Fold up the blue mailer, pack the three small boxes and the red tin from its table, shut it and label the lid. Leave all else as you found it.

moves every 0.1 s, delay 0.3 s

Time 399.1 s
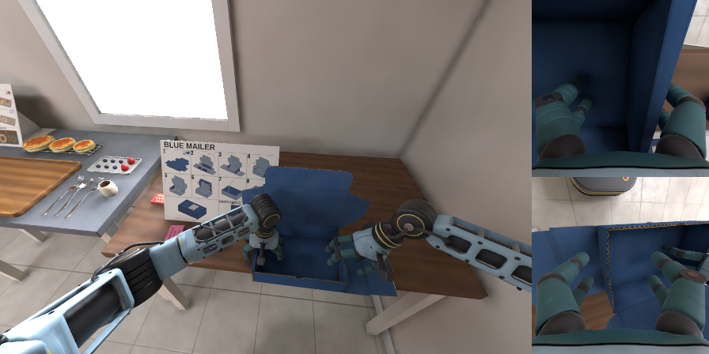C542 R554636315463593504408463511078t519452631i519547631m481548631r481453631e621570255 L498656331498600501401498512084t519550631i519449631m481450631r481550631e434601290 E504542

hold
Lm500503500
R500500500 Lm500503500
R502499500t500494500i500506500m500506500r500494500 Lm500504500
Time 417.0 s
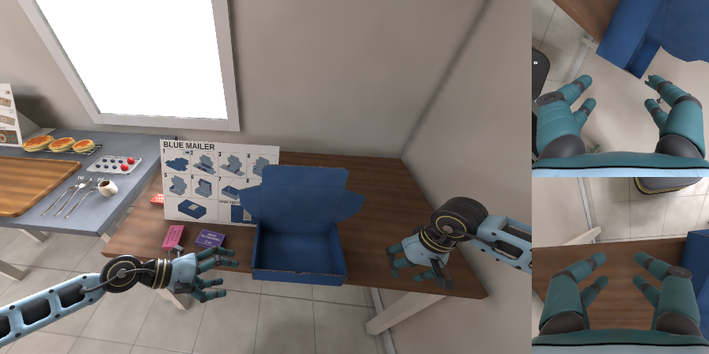C542 R592634309500600500401500517035t519474631i519526631m481526631r481474631e626561243 L471634303581556517547421540072t519544631i519456631m481456631r481544631e376578242 E504542

L405539486503522548500e501501489
L415526489501517542500e501501491
L430515492499512534500e501501493
L450507494499508525500e501501496
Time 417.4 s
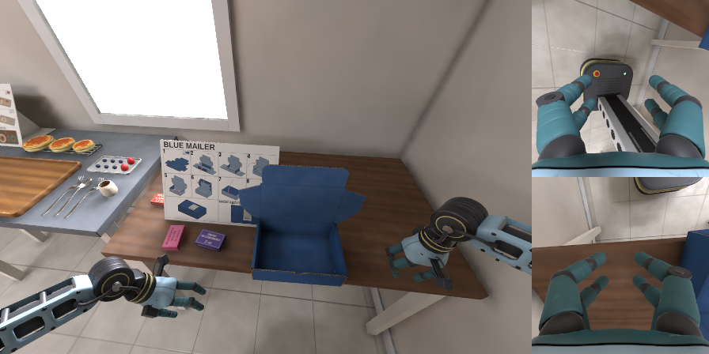C542 R592634309500600500401500517035t519474631i519526631m481526631r481474631e626561243 L445656295545589504589455508072t519544631i519456631m481456631r481544631e376579237 E504542

L470502496499504516500e501501498
L485501497
L494500498500501504500
L498500499
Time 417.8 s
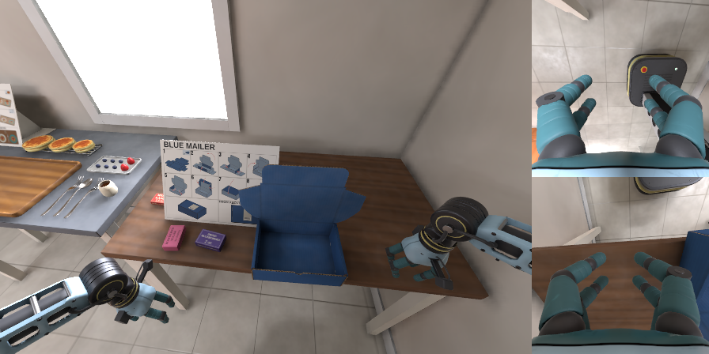C542 R592634309500600500401500517035t519474631i519526631m481526631r481474631e626561243 L419663292505600500599495491072t519544631i519456631m481456631r481544631e377578234 E504542

hold
hold
L500499499
R500496499e500496501 L500496499
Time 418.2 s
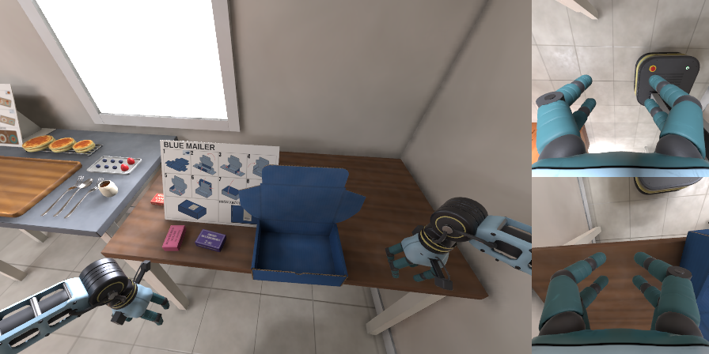C542 R592634309500600500401500517035t519474631i519526631m481526631r481474631e626561243 L417663292500600500600500490072t519544631i519456631m481456631r481544631e377579233 E504542

R500490499e500489501 L500490499e500490500
R500482499e500480501 L500482499e500482500
R500474499e500474500 L500474499e500474500
R500466499e500470500 L500467499e499469500
R500464499e500469499 L500464499e498467500
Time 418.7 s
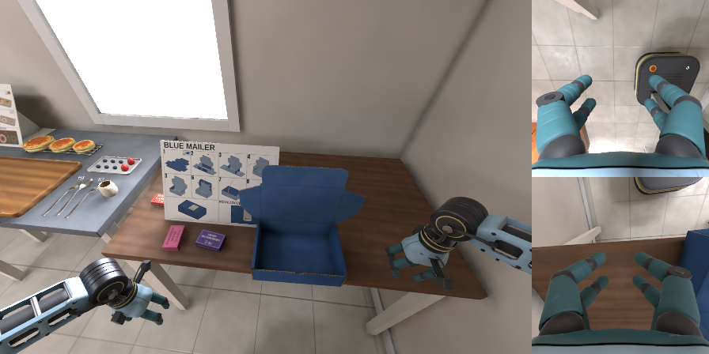C542 R592634309500600500401500517035t519474631i519526631m481526631r481474631e626560243 L417663292500600500600500490072t519544631i519456631m481456631r481544631e377578233 E504542

R500468499e500471500 L500468499e499470500
R500470499e500472500 L499470499e499471500
R500473499e500474500 L499473499e500474500
R500474499e500475500 L500474499e500474500
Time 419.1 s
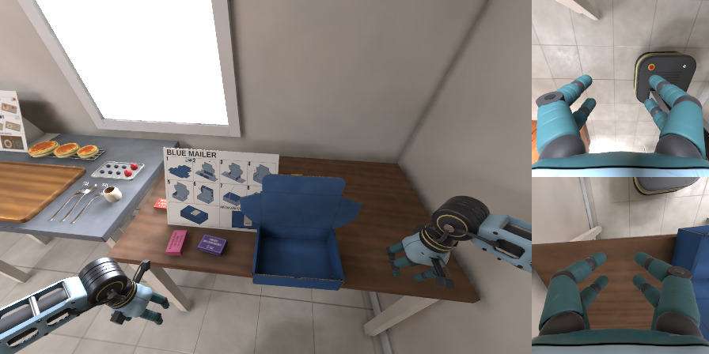C542 R592633309500600500401500517035t519474631i519526631m481526631r481474631e626560243 L417662292500600500599500490072t519544631i519456631m481456631r481544631e376578233 E504542

R500474499e500474500 L500474499e500474501
R500474499e500474500 L500473499e500474501
R500474500e500474501 L500475499e500475500
R500475499e500475501 L500475499e500475500
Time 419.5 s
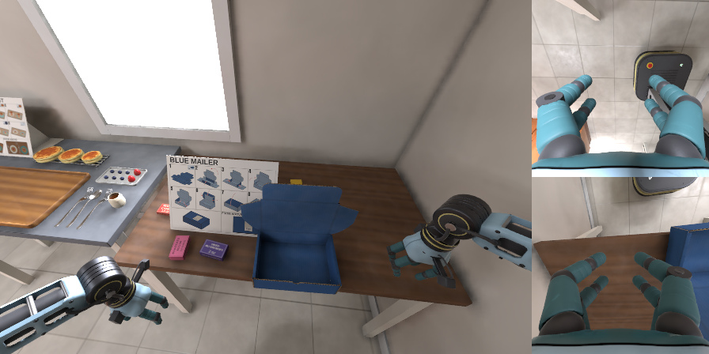C542 R592632309500600500401500517035t519474631i519526631m481526631r481474631e626559243 L417661292500600500599500490072t519544631i519456631m481456631r481544631e376577233 E504542

R500478499e500475501 L500478500e501477500
R500484499e500479501 L500484499e502482500
hold
hold
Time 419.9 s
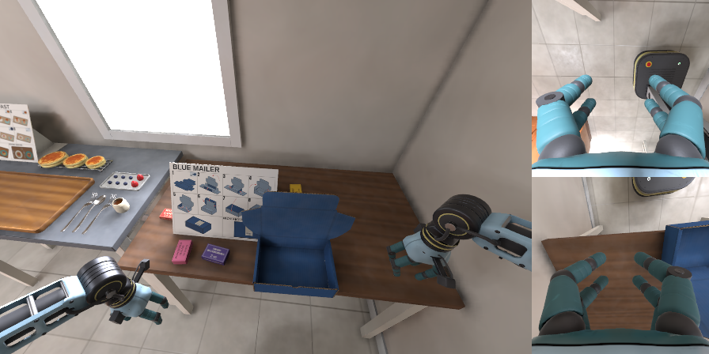C542 R592632309500600500401500517035t519474631i519526631m481526631r481474631e626559243 L417661292500600500600500490072t519544631i519456631m481456631r481544631e376577233 E504542

hold
hold
hold
B505500501
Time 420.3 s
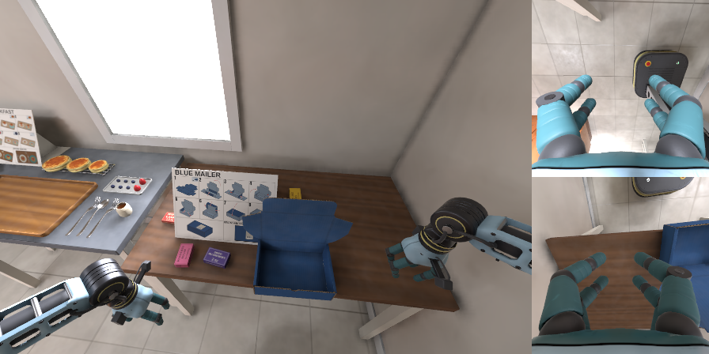C542 R592634309500600500401500517035t519474631i519526631m481526631r481474631e626560243 L417663292500600500600500490072t519544631i519456631m481456631r481544631e377579233 E504542

B514499502
B525497504
B535496506
B544496507
B550495508
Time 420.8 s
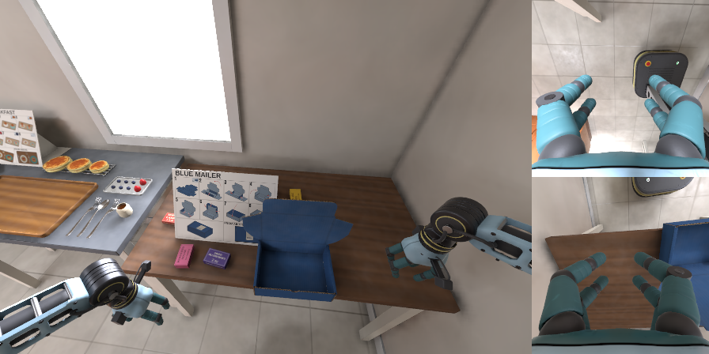C542 R592634309500600500401500517035t519474631i519526631m481526631r481474631e626560246 L417663292500600500600500490072t519544631i519456631m481456631r481544631e377579236 E504542

B555494509
B557494510
B557495510
B555495509
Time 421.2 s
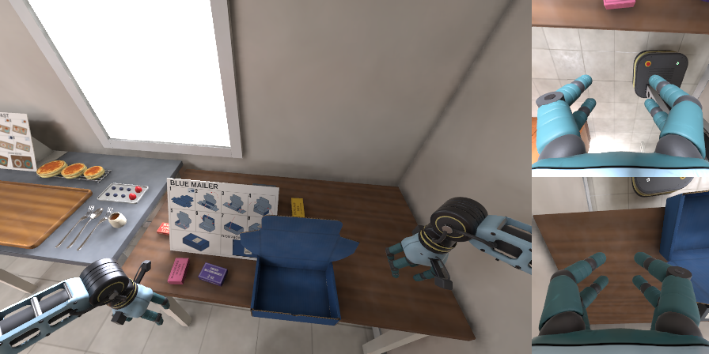C542 R592634309500600500401500517035t519474631i519526631m481526631r481474631e626560247 L417663292500600500600500490072t519544631i519456631m481456631r481544631e377579236 E504542

L499499499 B551495508
B544496508
B536497506
R499498496 B526497504
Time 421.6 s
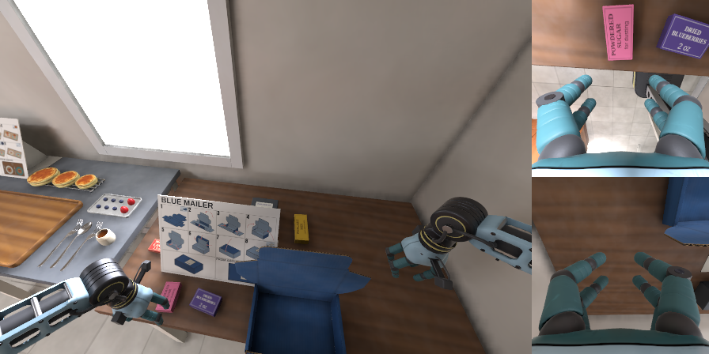C542 R592634309500600500401500517035t519474631i519526631m481526631r481474631e626560243 L417663291500600500600500490072t519544631i519456631m481456631r481544631e377579233 E504542

B515498503
hold
hold
hold
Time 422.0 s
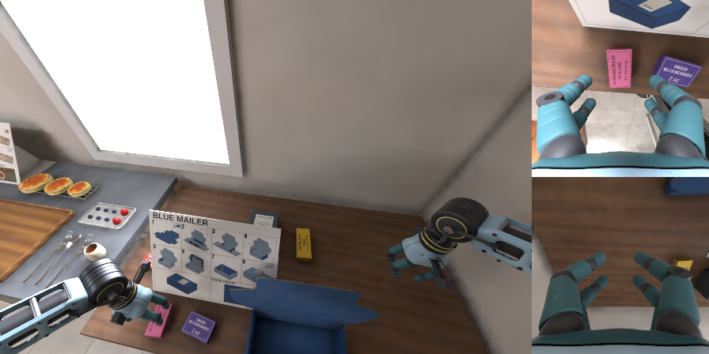C542 R592634308500600500401500517035t519474631i519526631m481526631r481474631e626560241 L417663291500600500600500490072t519544631i519456631m481456631r481544631e377578232 E504542

hold
hold
hold
hold
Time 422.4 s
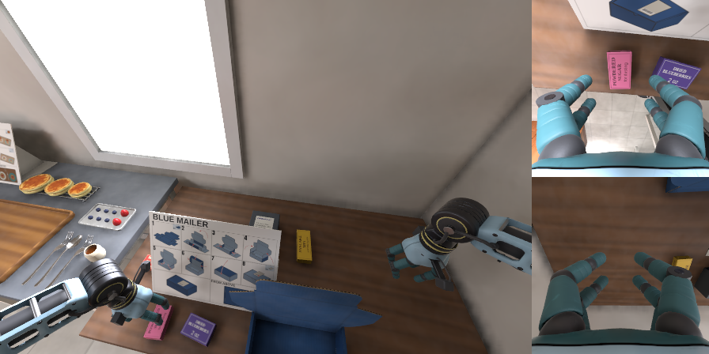C542 R592634308500600500401500517035t519474631i519526631m481526631r481474631e626560243 L417663291500600500600500490072t519544631i519456631m481456631r481544631e377578233 E504542

hold
hold
E501514
E503540
